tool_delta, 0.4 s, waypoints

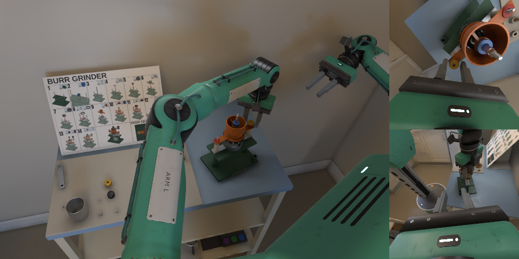R 416 538 729, -75 47 -46, -52 -1 85, 36. L 219 659 694, 0 100 1, -90 -1 44, 32. Base. Camera 841, 2 71 70, 100 -3 0

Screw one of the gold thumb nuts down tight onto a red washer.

R500500500500500500500 L500500500500500397500 B500500500
